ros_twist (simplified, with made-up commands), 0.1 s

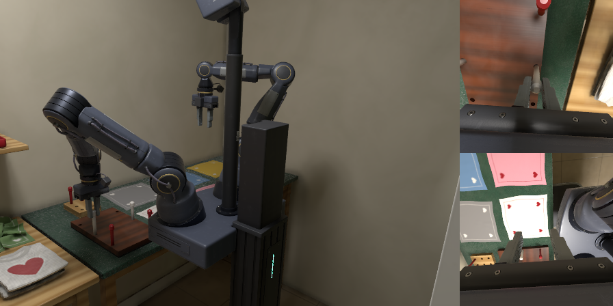R 263 -185 403, 0 0 -100, -100 0 0, 45. L 377 280 112, 0 -1 -100, 0 100 -1, 17. Base. Camera -712 883 680, 59 -76 -27, -78 -62 4

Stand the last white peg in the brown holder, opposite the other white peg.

right_twist: {linear: {x: 0.000, y: 0.000, z: 0.000}, angular: {x: 0.00, y: 0.00, z: 0.00}}
right_gripper: {position: 0.045}
left_twist: {linear: {x: 0.002, y: -0.002, z: -0.021}, angular: {x: 0.00, y: 0.00, z: 0.00}}
left_gripper: {position: 0.000}
cmd_vel: {linear: {x: 0.000, y: 0.000}, angular: {z: 0.00}}
